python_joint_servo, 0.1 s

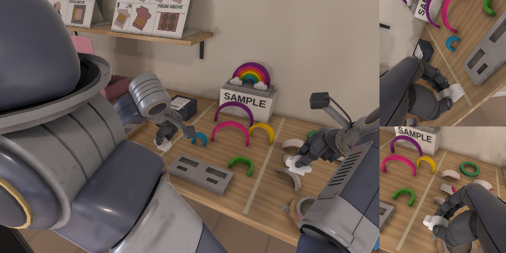R joints 48 54 -51 78 73 -82 -5, 552 -210 210, -20 37 -91, 91 42 -3, 8, tips 15 32 124, 22 56 126, 5 56 125, -10 43 56, -22 42 51. L joints -90 26 46 113 -70 -115 21, 330 86 183, -20 35 -92, -92 -40 5, 9, tips 15 -33 124, 23 -57 125, 7 -56 125, -10 -43 56, -22 -42 51. Torso joints 637. Base. Camera 101 -403 576, 46 70 -55, 83 -56 -1
right.servo_j([0.838, 0.940, -0.898, 1.366, 1.270, -1.426, -0.082])
right.gripper.move(0.008)
right.move_thumb(0.015, 0.032, 0.124)
right.move_index(0.022, 0.056, 0.126)
right.move_middle(0.005, 0.056, 0.125)
right.move_ring(-0.010, 0.043, 0.056)
right.move_little(-0.022, 0.042, 0.051)
left.servo_j([-1.575, 0.455, 0.811, 1.971, -1.217, -2.007, 0.370])
left.gripper.move(0.009)
left.move_thumb(0.015, -0.033, 0.124)
left.move_index(0.023, -0.057, 0.125)
left.move_middle(0.007, -0.056, 0.125)
left.move_ring(-0.010, -0.043, 0.056)
left.move_little(-0.022, -0.042, 0.051)
torso.move(0.637)
base.move(0.000, 0.000, 0.000)

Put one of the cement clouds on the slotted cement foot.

right.servo_j([0.839, 0.950, -0.896, 1.370, 1.276, -1.433, -0.073])
right.gripper.move(0.000)
right.move_thumb(0.017, 0.054, 0.116)
right.move_index(0.021, 0.043, 0.120)
right.move_middle(0.005, 0.045, 0.120)
right.move_little(-0.021, 0.041, 0.051)
left.servo_j([-1.564, 0.473, 0.797, 1.975, -1.235, -2.014, 0.349])
left.gripper.move(0.000)
left.move_thumb(0.017, -0.055, 0.116)
left.move_index(0.021, -0.045, 0.120)
left.move_middle(0.005, -0.045, 0.119)
left.move_little(-0.021, -0.042, 0.051)
torso.move(0.613)
